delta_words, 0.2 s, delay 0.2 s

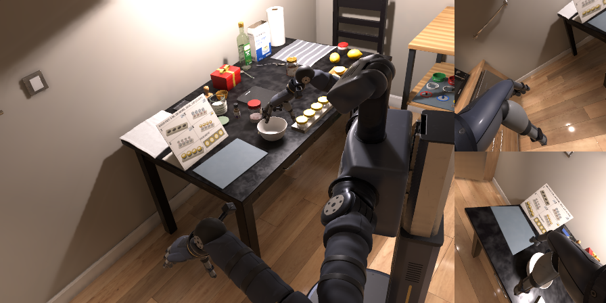R 81 930 1362, 0 100 0, -98 0 21, 96, tips 15 -11 123, 24 104 125, 6 104 125, -10 40 66, -21 39 59. L -217 847 621, 0 100 0, 85 0 -53, 96, tips 15 12 123, 21 -106 124, 4 -106 125, -13 -107 122, -28 -104 102. Base. Camera 1875, -9 61 78, 99 15 0

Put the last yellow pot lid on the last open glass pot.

done
